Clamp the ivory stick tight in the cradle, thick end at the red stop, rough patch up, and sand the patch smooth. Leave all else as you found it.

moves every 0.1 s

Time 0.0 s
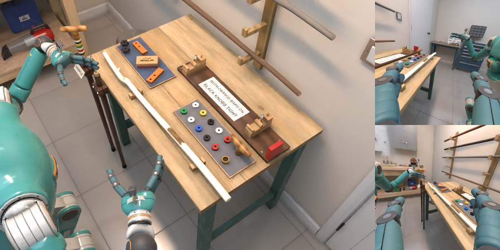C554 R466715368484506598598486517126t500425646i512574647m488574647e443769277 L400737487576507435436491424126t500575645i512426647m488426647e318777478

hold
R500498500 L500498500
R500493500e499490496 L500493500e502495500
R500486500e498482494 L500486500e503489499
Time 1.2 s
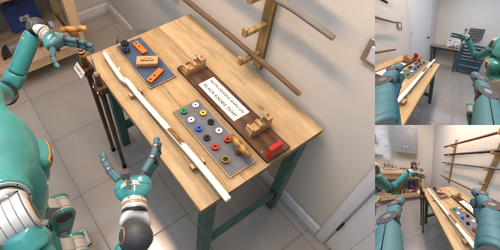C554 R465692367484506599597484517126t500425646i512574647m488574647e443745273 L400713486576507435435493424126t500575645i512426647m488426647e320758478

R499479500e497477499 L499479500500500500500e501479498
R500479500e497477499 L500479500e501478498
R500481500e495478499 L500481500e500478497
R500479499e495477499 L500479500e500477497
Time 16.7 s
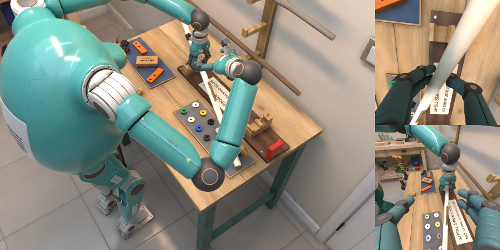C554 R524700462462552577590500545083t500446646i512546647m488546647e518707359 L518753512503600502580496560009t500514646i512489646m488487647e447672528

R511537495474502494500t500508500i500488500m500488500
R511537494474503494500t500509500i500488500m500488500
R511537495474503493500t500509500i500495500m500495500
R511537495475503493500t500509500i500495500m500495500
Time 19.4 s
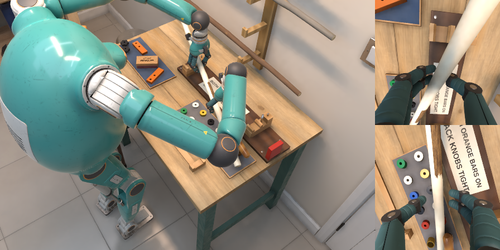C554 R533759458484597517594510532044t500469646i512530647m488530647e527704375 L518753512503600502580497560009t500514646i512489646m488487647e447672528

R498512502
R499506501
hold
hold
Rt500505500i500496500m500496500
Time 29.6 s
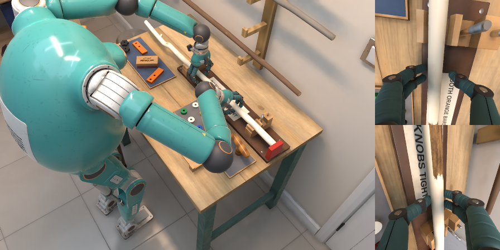C554 R550766467554576535562436545018t500482645i512517646m488517646e525709373 L519769514503600502580497560044t500531646i512470647m488470647e448684523

Rt500499500i500501500m500501500
Rt500498500i500503500m500503500
Rt500497500i500504500m500504500
Rt500493500i500508500m500507500
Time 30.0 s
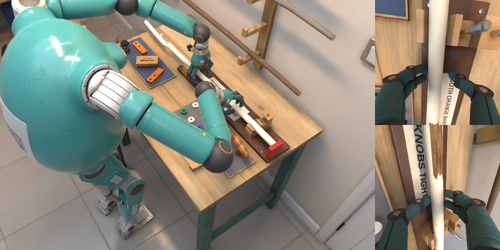C554 R550766467554576535562436545024t500479645i512519646m488520646e525709373 L519769514503600502580497560044t500531646i512470647m488470647e448684523

Rt500490500i500510500m500510500
Rt500492500
Rt500496500i500505500
hold
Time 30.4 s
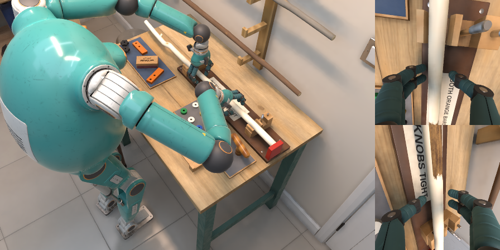C554 R550766467554576535562436545042t500469646i512529646m488529646e525709373 L519769514503600502580497560044t500531646i512470647m488470647e448684523

R497496498 L500495500
R490487494 L499484500
R482479492 L497472501
R473474495498498500500 L493464504
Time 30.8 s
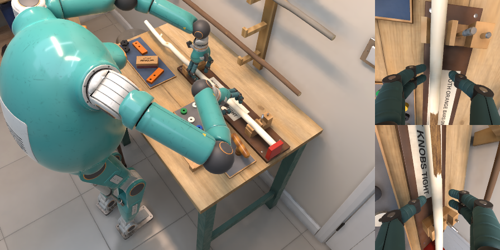C554 R545760465554576535562435545043t500469646i512530646m488530646e525707371 L519762514503600502580496560044t500531646i512470647m488470647e448679526

R464479506492492500500 L483465512
R459490523484482500500 L469473523
R455500536477474500500e513505559 L459482531499500501500
R455503540475469500500e511502568 L456486534
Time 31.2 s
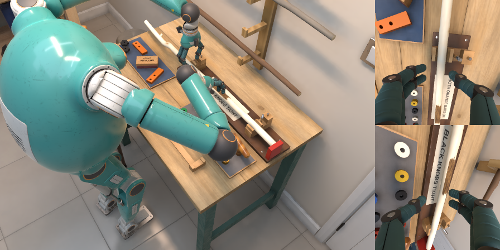C554 R527755473546583531546448572043t500469646i512530646m488530646e529708386 L506750523503600502580496560044t500531646i512470647m488470647e437667542

R456503540476467501500e506499567 L455486533
R456504539477466503500e500497566 L455487532499501502500
R455502540478465504500e495493565 L455486532
R455504539480464505500 L456488532
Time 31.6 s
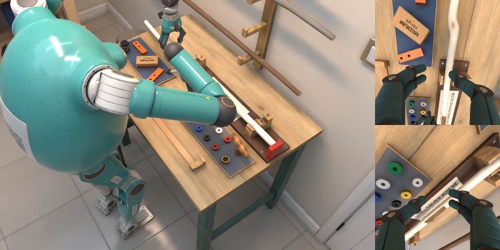C554 R507757490530593520500479598043t500469646i512530646m488530646e530706415 L487744538502600501581498559044t500531646i512470647m488470647e419659557

R455504540482463506500 L455487533
R456504540484462507500 L455488533499500501500
R457503539486462508500 L456493532
R458503537488463509500 L458505531499501501500
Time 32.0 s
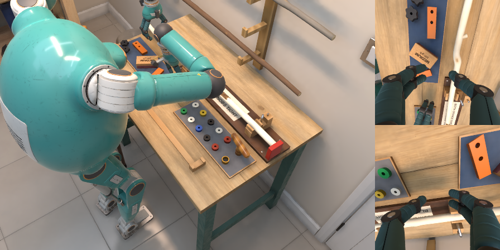C554 R487759507513599508446500584043t500469646i512530646m488530646e522702440 L467739553502600501581498559044t500531646i512470647m488470647e397655565

R462503534491468509500 L462519528
R468503529494475507500 L470532522e479511505
R475503522497484504500 L479536516500500501500
R481502517499492502500 L485533511
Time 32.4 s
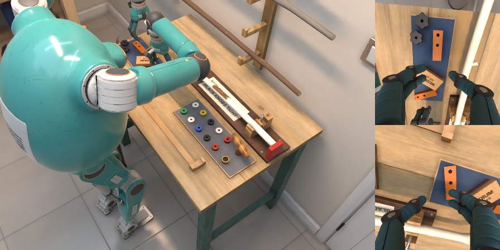C554 R472760520501600500418501557043t500469646i512530646m488530646e510700455 L453751563500600500581500558044t500531646i512470647m488470647e386659568

R488501510500497501500 L489527508
R494500505 L492520506
L495512503
L498505501
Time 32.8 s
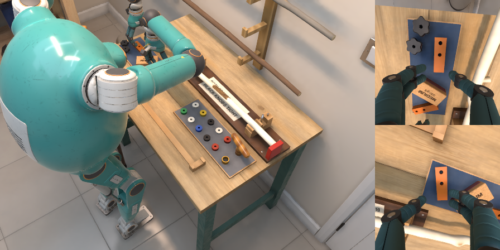C554 R468760523500600500417500555043t500469646i512530646m488530646e507700458 L449760566500600500581500558044t500531646i512470647m488470647e385664568

hold
hold
hold
hold
R497506500 L499508504
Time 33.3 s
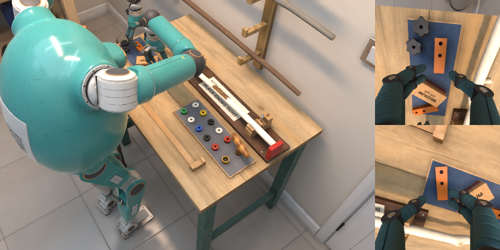C554 R469761523500600500417500555043t500469646i512530646m488530646e507700458 L449761566500600500581500558044t500531646i512470647m488470647e385664568

R494513500499499501500 L498517508
R492517500 L498523508
R492518500500499500500 L499523506
R495519500 L500521503500500500500
